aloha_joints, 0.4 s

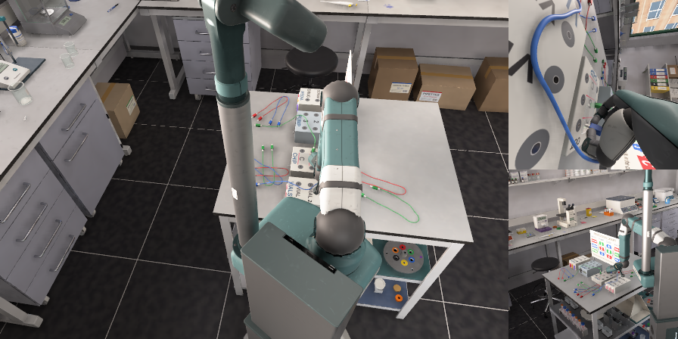R joints -35 64 115 -55 -56, 516 296 61, 68 -14 -72, 23 97 4, 2, tips 17 34 106, 18 57 108, 7 45 63. Torso joints 822. Base. Camera -366 -159 1173, 46 45 -76, 66 -75 -5
[-0.611, 1.114, 2.004, -0.958, -0.980, 0.02, 0.017, 0.034, 0.106, 0.018, 0.057, 0.108, 0.007, 0.045, 0.063, 0.822, 0.000, 0.000, 0.000]

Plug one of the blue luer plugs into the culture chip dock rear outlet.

[-0.613, 1.106, 2.005, -0.950, -0.964, 0.00, 0.020, 0.050, 0.097, 0.022, 0.041, 0.098, 0.007, 0.045, 0.063, 0.822, 0.000, 0.000, 0.000]
